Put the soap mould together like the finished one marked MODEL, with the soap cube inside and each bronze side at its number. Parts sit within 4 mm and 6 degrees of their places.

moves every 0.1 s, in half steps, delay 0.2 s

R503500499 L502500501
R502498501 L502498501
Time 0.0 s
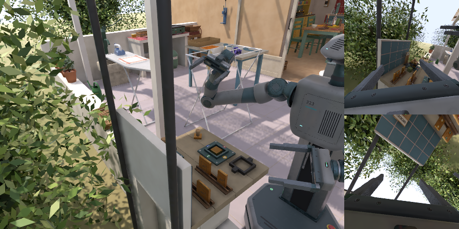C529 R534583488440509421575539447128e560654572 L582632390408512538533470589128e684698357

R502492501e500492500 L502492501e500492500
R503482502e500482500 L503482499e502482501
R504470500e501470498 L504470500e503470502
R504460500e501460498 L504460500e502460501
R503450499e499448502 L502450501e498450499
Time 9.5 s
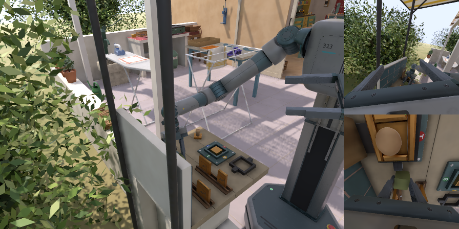C529 R504688459513594469592500540047e563622529 L582567390408512538533470589128e683633357

R604472555498574499500e590544618
R611494559498580499500e605548611
R615510561498584499500e616552596
R616516562499584497500e626552579
R616518562499584497500e633552562
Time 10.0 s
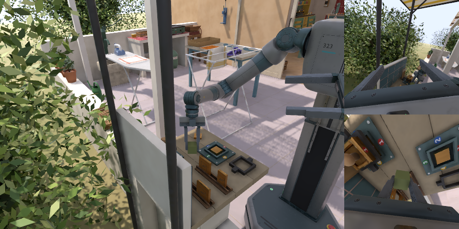C529 R524678469496594466600501492047e578629553 L582567390408512538533470589128e684633357

R614516563499584497500e638552544
R606516561500578500500e635550529
R595514555500570500500
R576512544500556500500
R557510534501542498500
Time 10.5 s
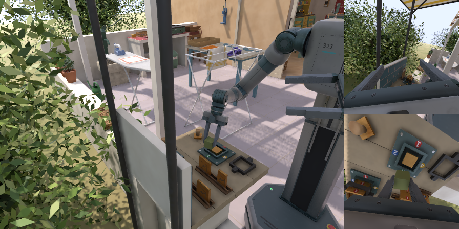C529 R550681483476594475573500432047e613642566 L582567390408512538533470589128e683633357

R532506520501524498500
hold
hold
hold
hold
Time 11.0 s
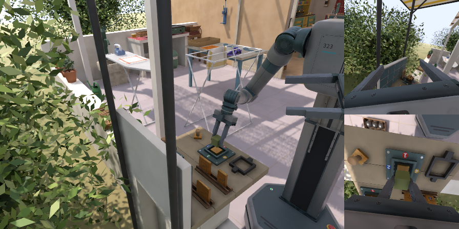C529 R557682488472594480559500419047e623645566 L582567390408512538533470589128e683633357

hold
R503502499
R504502500
hold
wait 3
R500516500
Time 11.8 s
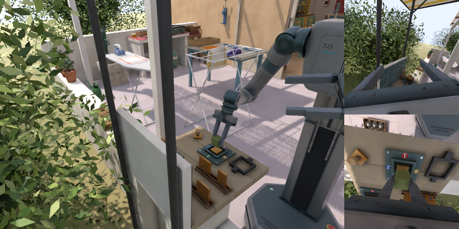C529 R557683487473594480559500419047e623645566 L582567390408512538533470589128e683633357

R498530499502500501500
R500538500
R500536500
R502530501
R502526501
R502516501
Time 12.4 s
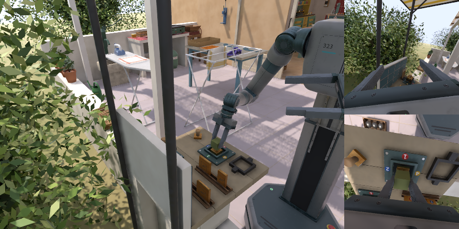C529 R557689487472594481559501419047e625646566 L582567390408512538533470589128e683633357

hold
hold
R502502501500498500523
hold
hold
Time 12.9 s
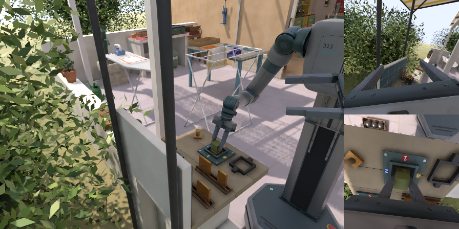C529 R557691487472594481559501419047e625646566 L582567390408512538533470589128e683633357

hold
hold
hold
R502474501
R501446498500502500500
R496418486497508496500e449494488
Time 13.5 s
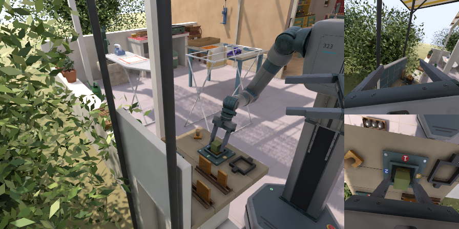C529 R557690487473594481560501420070e625646566 L582567390408512538533470589128e683633357

R492410468494516490500e411482483
R480430436490532481500e382482457
R471460408486548472500e375486428
R464482388484560466500e380492404
R461488380485564464500e388488397
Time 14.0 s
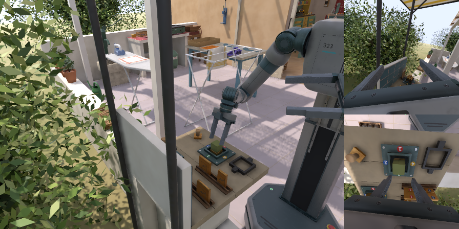C529 R554676480477595480549494413070e612644563 L582567390408512538533470589128e684633357

R462490378486564463500e398482395
R463492381488564464500e406474398
R461492380491566463500e409466399
R461492380493566464500e413460401
R461490380494566462500e417452402
